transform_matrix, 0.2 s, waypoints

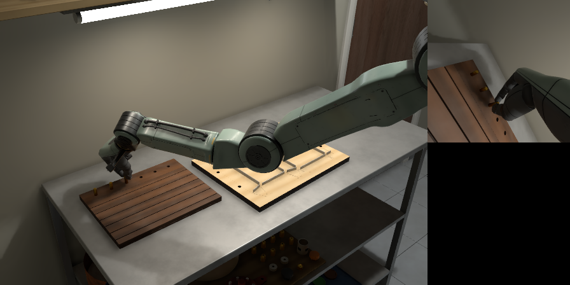R 757 372 51, 10 -33 -94, 95 30 0, 0, tips 19 45 148, 22 69 150, 8 52 81, -14 49 72. Camera -299 771 798, 71 -49 -50, -57 -82 -1
matrix: -0.285 0.953 0.105 0.757 0.895 0.304 -0.327 0.372 -0.343 0.001 -0.939 0.051; gripper: 0.000; thumb: 0.019 0.045 0.148; index: 0.022 0.069 0.150; middle: 0.008 0.052 0.081; ring: -0.014 0.049 0.072

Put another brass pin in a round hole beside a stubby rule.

matrix: -0.284 0.953 0.103 0.753 0.895 0.302 -0.327 0.361 -0.343 -0.001 -0.939 0.075; thumb: 0.020 0.055 0.146; index: 0.022 0.061 0.147; middle: 0.008 0.052 0.078; ring: -0.013 0.049 0.070
